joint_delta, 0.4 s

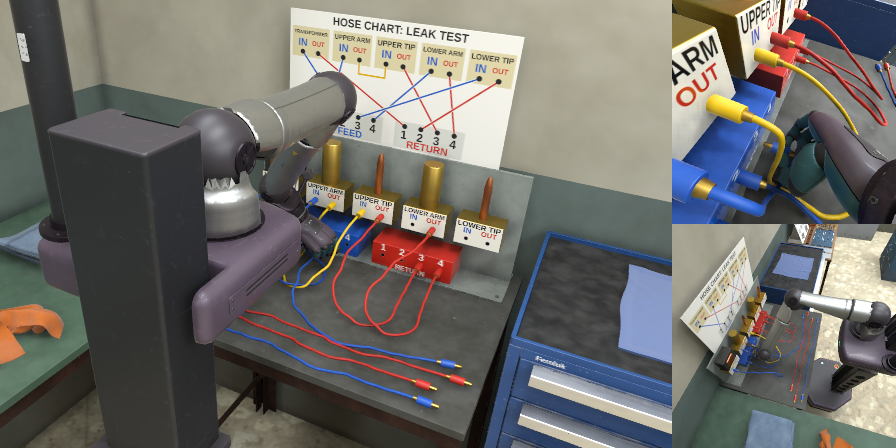R joints 1 91 35 70 77 -62 3, 623 98 24, 40 14 -90, -2 -99 -16, 2, tips 18 34 106, 18 58 108, 7 45 63, -10 43 56, -22 42 51. Torso joints 908. Base. Camera -553 -469 802, 80 36 -47, 44 -90 5

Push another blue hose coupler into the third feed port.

R489506498487493493539498t502517489i504483489m500500500r500500500l501500500 B500500500
